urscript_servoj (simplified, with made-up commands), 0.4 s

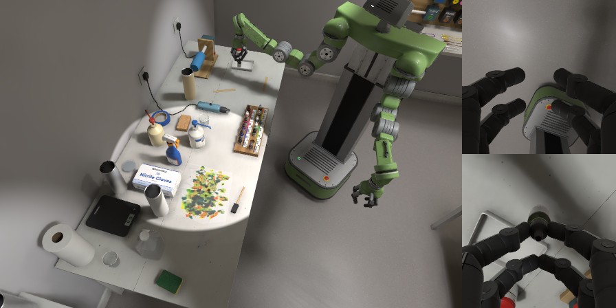R joints 74 32 56 29 111 158 59, 234 -725 143, 0 -1 -100, 93 -38 0, 12, tips 19 -13 146, 18 14 146, -18 5 143, -18 -6 143. L joints 23 18 78 14 56 -143 146, 559 393 122, 1 0 -100, 39 -92 0, 28, tips 19 22 146, 18 -22 146, -18 -22 146, -18 22 147. Torso joints 577. Base. Camera 1414 376 1328, -41 -40 -82, -71 70 1
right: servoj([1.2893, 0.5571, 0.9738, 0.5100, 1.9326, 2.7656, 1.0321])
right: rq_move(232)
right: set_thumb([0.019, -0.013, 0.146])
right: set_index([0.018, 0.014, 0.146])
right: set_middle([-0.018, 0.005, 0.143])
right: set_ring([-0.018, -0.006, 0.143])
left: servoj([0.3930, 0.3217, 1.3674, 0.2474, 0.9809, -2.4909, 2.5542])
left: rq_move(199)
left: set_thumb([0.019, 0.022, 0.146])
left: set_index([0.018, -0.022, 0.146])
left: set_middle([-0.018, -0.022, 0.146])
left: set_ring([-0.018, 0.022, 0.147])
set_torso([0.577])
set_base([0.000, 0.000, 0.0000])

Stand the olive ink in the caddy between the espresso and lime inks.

right: servoj([1.0991, 0.3853, 1.2596, 0.4133, 1.8486, 2.8652, 0.9043])
right: rq_move(255)
right: set_thumb([0.019, -0.001, 0.141])
right: set_index([0.018, -0.003, 0.139])
right: set_middle([-0.018, -0.004, 0.139])
right: set_ring([-0.018, 0.002, 0.139])
left: servoj([0.3931, 0.3209, 1.3689, 0.2466, 0.9822, -2.4917, 2.5549])
left: rq_move(198)
left: set_index([0.018, -0.023, 0.146])
left: set_middle([-0.018, -0.021, 0.146])
left: set_ring([-0.018, 0.021, 0.147])
set_base([0.000, 0.000, 0.0001])
